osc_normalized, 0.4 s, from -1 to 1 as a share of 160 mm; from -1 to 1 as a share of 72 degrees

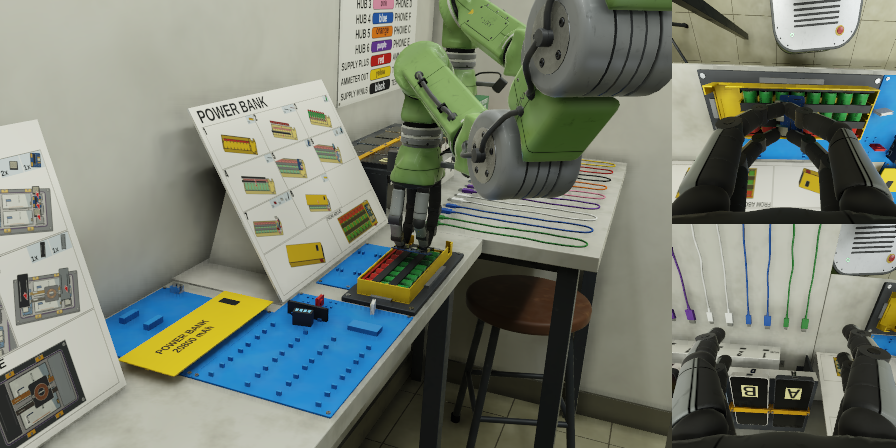R 328 -514 144, 0 0 -100, 0 100 0, 126, tips 18 -74 147, 18 74 147, -18 74 147, -18 -75 146. L 328 -194 59, 0 1 -100, 10 99 1, 0, tips 18 6 145, 18 -6 144, -18 -12 147, -18 11 146. Base. Camera 127 829 420, 29 -90 -31, -95 -31 3

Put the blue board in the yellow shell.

[0.000, 0.000, 0.000, 0.000, 0.000, 0.000, -1.00, 0.000, 0.000, 0.000, 0.000, 0.000, 0.000, 0.000, 0.000, 0.000, 0.000, 0.000, 0.000, -0.034, -0.461, -0.031, 0.000, 0.000, 0.000, 1.00, 0.000, 0.000, 0.000, 0.000, 0.000, 0.000, 0.000, 0.000, 0.000, 0.000, 0.000, 0.000, 0.000, 0.000, 0.000]
